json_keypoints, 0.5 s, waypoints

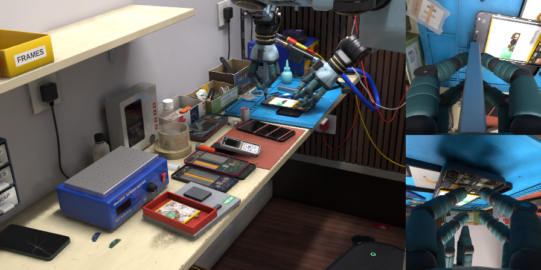R 376 -25 44, 54 47 -70, -66 75 0, 13, tips 19 -15 131, 19 15 131, -19 15 131, -19 -14 131. L 491 23 78, 0 7 -100, -93 -36 -3, 7, tips 18 13 131, 19 -10 131, -19 -5 130, -19 5 130. Base. Camera -528 1255 645, 66 -62 -42, -70 -71 -5
{"right": {"points": [311.9, -81.1, 128.1, 387.4, -37.8, 43.8, 365.4, -12.6, 43.7], "thumb": [18.6, -15.2, 130.8], "index": [18.6, 14.5, 130.7], "middle": [-18.6, 14.5, 130.8], "ring": [-18.6, -14.4, 130.9]}, "left": {"points": [490.3, 14.6, 197.2, 478.4, 18.3, 77.1, 503.4, 27.9, 77.9], "thumb": [18.0, 12.7, 130.8], "index": [18.6, -10.3, 130.8], "middle": [-18.6, -5.0, 129.6], "ring": [-18.6, 5.3, 129.6]}, "base": [0.0, 0.0, 0.000]}

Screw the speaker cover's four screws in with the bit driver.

{"right": {"points": [313.4, -82.1, 122.1, 388.1, -38.8, 37.2, 367.3, -14.8, 37.1], "thumb": [19.6, -14.9, 130.5], "index": [18.6, 13.5, 130.7], "middle": [-18.6, 14.9, 131.0], "ring": [-18.6, -14.8, 131.1]}, "left": {"points": [505.1, 14.4, 192.5, 506.9, 25.6, 72.6, 521.1, 11.5, 73.2], "thumb": [18.2, -3.4, 123.8], "index": [19.6, 14.6, 116.9], "middle": [-18.6, 15.3, 118.2], "ring": [-18.6, -14.6, 117.3]}, "base": [-0.1, -0.1, 0.000]}
